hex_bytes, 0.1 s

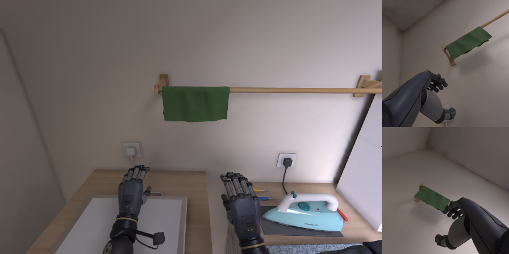R 99 376 409, -20 9 97, -2 -100 9, 54, tips 15 12 125, 21 81 125, 4 81 125, -13 82 122, -28 84 109. L -151 420 499, 14 26 96, 11 96 -28, 55, tips 15 -12 124, 21 -82 125, 4 -82 125, -13 -82 122, -27 -84 109. Base. Head 0 24. Camera 1406, 0 41 91, 100 0 0

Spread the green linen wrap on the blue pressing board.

8008008008008008006E88008008008008008008008008008008008008008008007537CC8A27FD78E7616BA800800800800800800800800800800800800800800800800800800800800
